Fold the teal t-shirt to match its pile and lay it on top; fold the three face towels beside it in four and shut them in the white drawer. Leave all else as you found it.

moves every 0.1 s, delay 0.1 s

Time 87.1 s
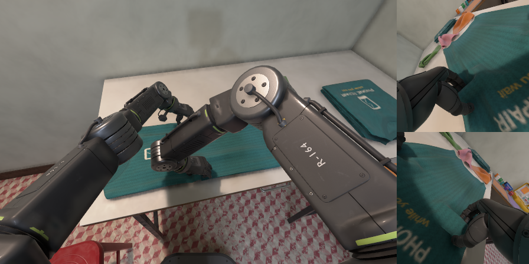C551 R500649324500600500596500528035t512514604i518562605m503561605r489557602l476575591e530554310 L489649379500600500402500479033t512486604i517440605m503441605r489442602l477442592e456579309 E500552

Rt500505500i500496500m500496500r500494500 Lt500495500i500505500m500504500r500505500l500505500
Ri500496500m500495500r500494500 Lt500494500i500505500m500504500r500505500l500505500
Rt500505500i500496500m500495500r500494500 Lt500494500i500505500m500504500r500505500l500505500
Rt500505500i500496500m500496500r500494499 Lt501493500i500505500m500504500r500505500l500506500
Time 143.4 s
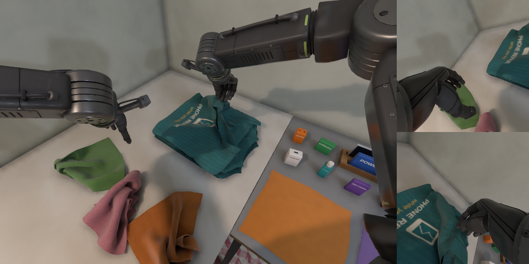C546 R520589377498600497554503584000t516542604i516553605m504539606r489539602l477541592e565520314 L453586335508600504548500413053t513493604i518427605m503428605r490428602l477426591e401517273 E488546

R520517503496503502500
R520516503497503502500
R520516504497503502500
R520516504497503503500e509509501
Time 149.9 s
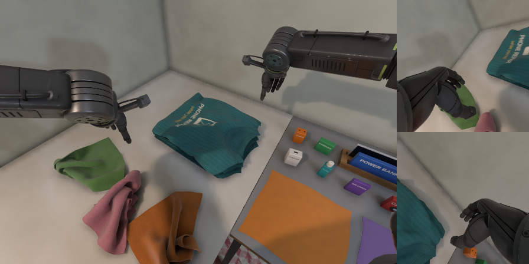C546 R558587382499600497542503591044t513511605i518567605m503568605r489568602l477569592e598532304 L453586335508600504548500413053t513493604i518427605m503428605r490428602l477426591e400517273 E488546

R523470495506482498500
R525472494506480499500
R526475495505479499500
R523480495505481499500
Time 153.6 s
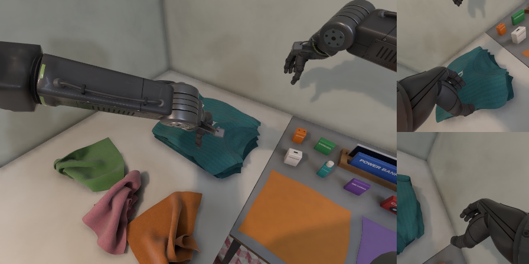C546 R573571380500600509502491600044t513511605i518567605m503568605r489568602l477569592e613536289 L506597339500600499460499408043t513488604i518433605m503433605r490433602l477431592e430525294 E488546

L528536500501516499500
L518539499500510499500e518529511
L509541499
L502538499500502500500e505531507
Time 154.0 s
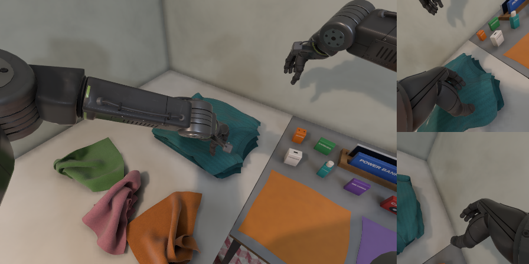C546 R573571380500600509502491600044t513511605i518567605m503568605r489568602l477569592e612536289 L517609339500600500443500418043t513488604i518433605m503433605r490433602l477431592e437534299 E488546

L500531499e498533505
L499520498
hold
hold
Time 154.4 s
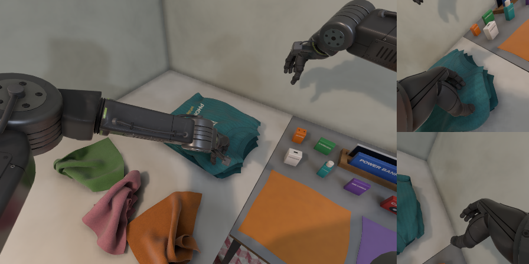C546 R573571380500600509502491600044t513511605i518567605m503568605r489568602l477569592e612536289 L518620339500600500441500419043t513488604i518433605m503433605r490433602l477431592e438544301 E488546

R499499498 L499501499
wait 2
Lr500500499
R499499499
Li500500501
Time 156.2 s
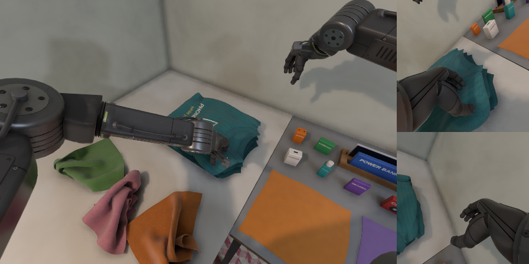C546 R573571380500600509502491600044t513511605i518567605m503568605r489568602l477569592e612536289 L518621340500600500441500419042t513488604i518433605m503433605r490432602l477431592e437545301 E488546

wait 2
Lt500498500i500501500m500502500r500502500l500503500
Lt500495500i500504500m500505500r500505500l500506500
L499501498l500506500
L499501498t500495500i500504500m500505500r500505500l500506500
Lt500496500i500504500m500505500r500505500l500506500
Lt500496500m500505500r500505500l500505500
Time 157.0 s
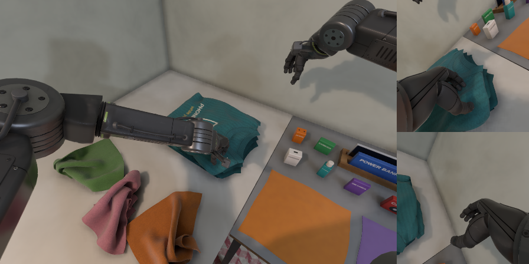C546 R573571380500600509502491600044t513511605i518567605m503568605r489568602l477569592e612536289 L518621339500600500441500419035t513484604i518437605m503436605r490437602l477438592e437545301 E488546

Lt500496500i500504500m500505500r500505500l500505500
Lt500496500i500504500m500505500r500506500l500505500
Lt500496500i500504500m500506500r500506500l500505500
Lt500495500i500504500m500506500r500506500l500505500
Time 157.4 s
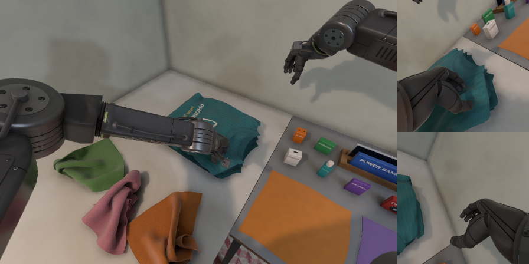C546 R573571380500600509502491600044t513511605i518567605m503568605r489568602l477569592e612536289 L518621339500600500441500419028t513480605i518440605m503440606r490443602l477445592e437545301 E488546

Lt500495500i500504501m500506500r500506500l500505500
Lt500495500i500504500m500507499r500506500l500505500
Lt500495500i500505500m500507499r500506499l500505500
Lt500494499i500507499m501507499r500506499l500505500
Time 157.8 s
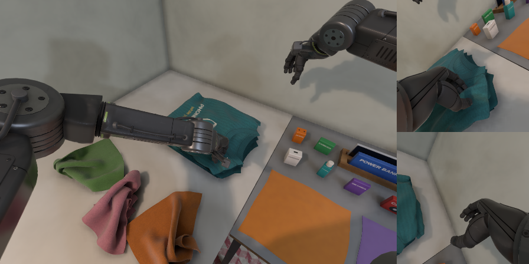C546 R573571380500600509502491600044t513511605i518567605m503568605r489568602l477569592e612536289 L518621340500600500441501419019t513476605i518444606m503444606r490450603l476451592e437545301 E488546

Lt500494500m501506500r500506500l501505500
Lt500494500i500505500m500506500r500505500l501505500
Lt500493499i500504500m500504499r500506500l500505500
Lt500491499i500505500m500501499r500506499l500503500
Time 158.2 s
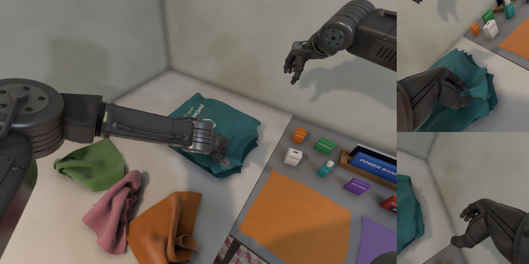C546 R573571380500600509502491600044t513511605i518567605m503568605r489568602l477569592e612536289 L518621339500600500441500419011t513473606i518450605m503448606r489456603l477457592e437545301 E488546

Lt500495499i500506500
Li500506500
Li500508498
Lt500490497i500505498m500501500r501500499l500498500
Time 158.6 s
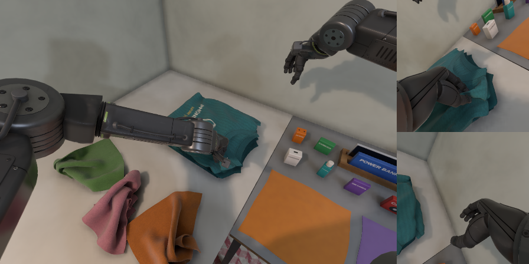C546 R573570380500600509502491600044t513511605i518567605m503568605r489568602l477569592e612536289 L518621339500600500441500419007t513472606i518454607m503450605r489459603l477460592e437545301 E488546

Lt501478492i499510496m500504499
Lt503467485i498514493m500506497
Lt504463482i498517492m500507497
hold
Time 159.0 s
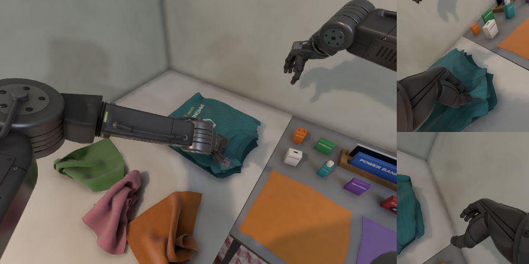C546 R573571380500600509502491600044t513511605i518567605m503568605r489568602l477569592e612536289 L518621339500600500441500419004t513471606i518458606m503452604r489458603l477458592e437545301 E488546

hold
Lt504465482i498520491r500503499
hold
L499501499l500501500
Lm501507497
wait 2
L499495500
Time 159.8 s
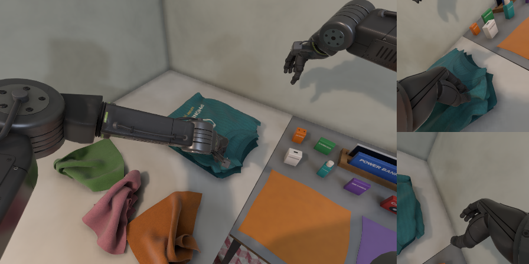C546 R573570380500600509502491600044t513511605i518567605m503568605r489568602l477569592e612536289 L518621339500600500441500419002t513469605i518456606m503453604r489458603l477459592e437545301 E488546

L498489502
L497480504
L497474506
L496471508
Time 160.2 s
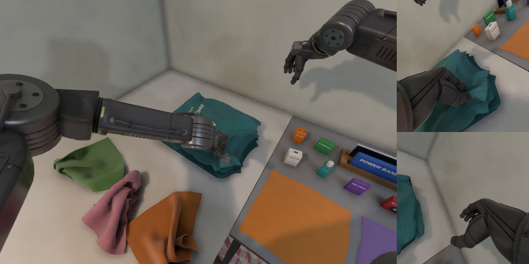C546 R573571380500600509502491600044t513511605i518567605m503568605r489568602l477569592e612536289 L517617340500600500441500419002t513469605i518456606m503453604r489458603l477459592e437544300 E488546

L496470510e499482497
L496471512e500483497
L496472513
L496473514
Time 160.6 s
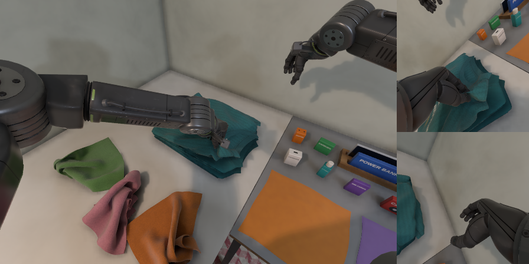C546 R573571380500600509502491600044t513511605i518567605m503568605r489568602l477569592e612536289 L516608344500600500441500419002t513469605i518456606m503453604r489458603l477459592e436538299 E488546

L495474515
L495476517
L495477519
L495477522
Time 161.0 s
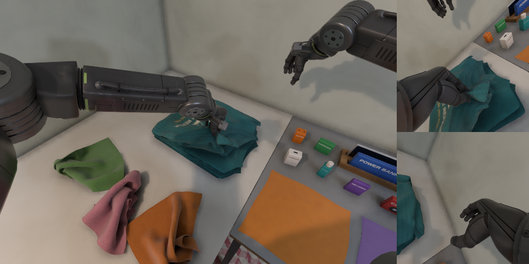C546 R573571380500600509502491600044t513511605i518567605m503568605r489568602l477569592e612536289 L515599350500600500441500419002t513469605i518456606m503453604r489458603l477459592e436535299 E488546

L495478523
L495480524
L495482524
L496483525501500499500
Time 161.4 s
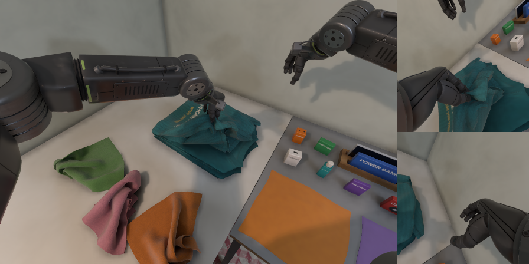C546 R573571380500600509502491600044t513511605i518567605m503568605r489568602l477569592e612536289 L513592358500600500441500419002t513469605i518456606m503453604r489458603l477459592e437535299 E488546

L496484525502500499500e511504502
L496485525504500497500e510503502
L496486525506500497500e509504502
L497489522506500496500
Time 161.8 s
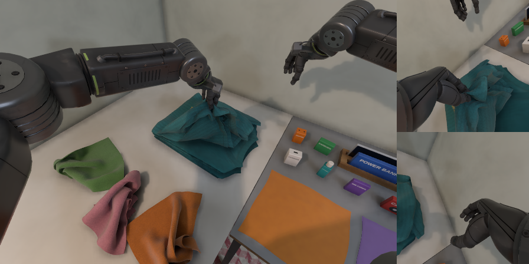C546 R573571380500600509502491600044t513511605i518567605m503568605r489568602l477569592e612536289 L512587367502600502441503419002t513469605i518456606m503453604r489458603l477459592e440536299 E488546

L497492517505499497500
L498495510
hold
hold
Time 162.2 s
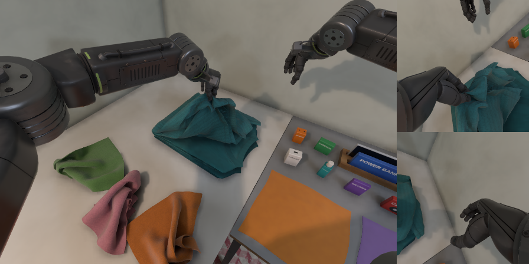C546 R573571380500600509502491600044t513511605i518567605m503568605r489568602l477569592e612536289 L512585373505600507442508419002t513469605i518456606m503453604r489458603l477459592e441537300 E488546

L499499499
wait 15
L499500494
L500502490500501500500
L500504484
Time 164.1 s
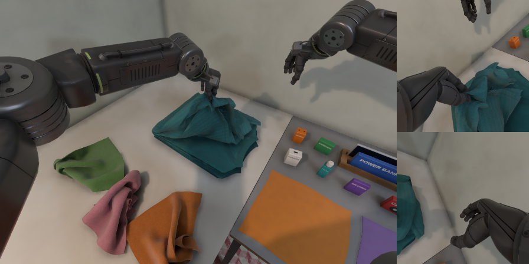C546 R573571380500600509502491600044t513511605i518567605m503568605r489568602l477569592e612536289 L512585373505600507442509419002t513469605i518456606m503453604r489458603l477459592e441537300 E488546

L501506479
L501508476
L501509476500501499500
L501510477
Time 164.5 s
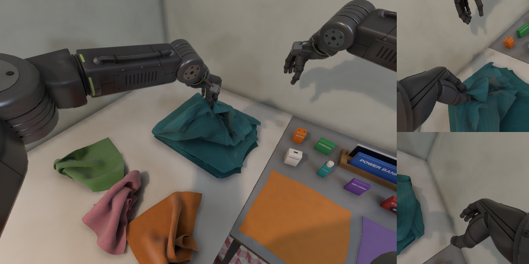C546 R573571380500600509502491600044t513511605i518567605m503568605r489568602l477569592e612536289 L512587368505600507441509419002t513469605i518456606m503453604r489459603l477459592e438536299 E488546

L502511477e494495498
L502512478
L503512478500500500500
L503513479501500499500
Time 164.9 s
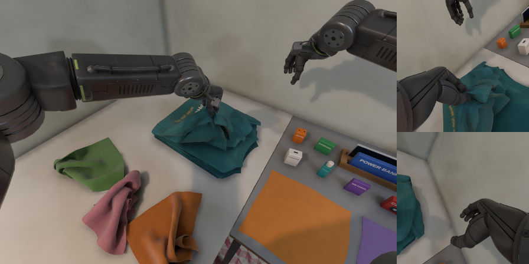C546 R573571380500600509502491600044t513511605i518567605m503568605r489568602l477569592e613536289 L513591360506600507441509420002t513469605i518456606m503453604r489459603l477459592e435534298 E488546

L503514479
L503515479501500499500
L503516479501500499500
L503517480502500499500
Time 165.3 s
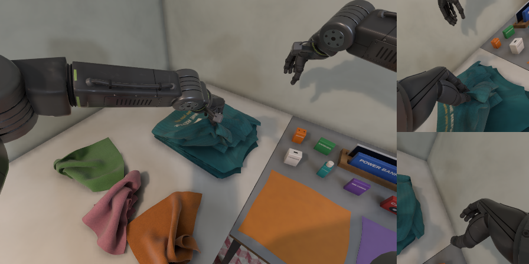C546 R573571380500600509502491600044t513511605i518567605m503568605r489568602l477569592e612536289 L515596354507599508441511420002t513469605i518456606m503453604r489459603l477459592e433534298 E488546

L503517481502500498500
L503518482
L503518483501500499500e499511502
L503518484501500499500e499512502
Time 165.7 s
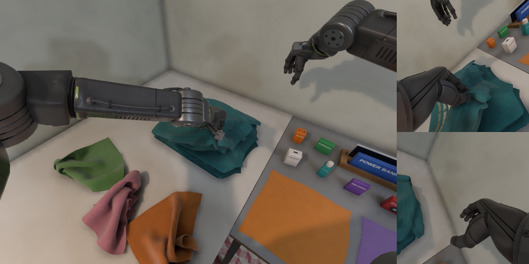C546 R573571380500600509502491600044t513511605i518567605m503568605r489568602l477569592e612536289 L516602348508599510441513420002t513469605i518456606m503453604r489459603l477459592e431537298 E488546

L503519485502500499500e501515503
L503520485e500518503
L502520486502500499500e501519503
L502521487e499518502
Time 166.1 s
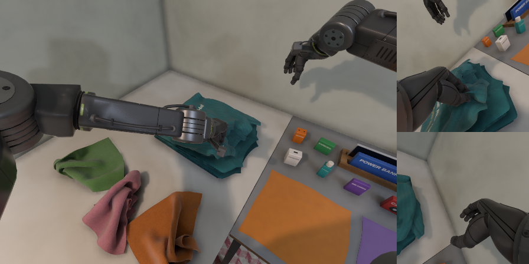C546 R573571380500600509502491600044t513511605i518567605m503568605r489568602l477569592e612536289 L517608343509599512442515420002t513469605i518456606m503453604r489459603l477459592e431542299 E488546

L502521488501500499500
L502518489501500499500
L502514491
L501508494501500499500
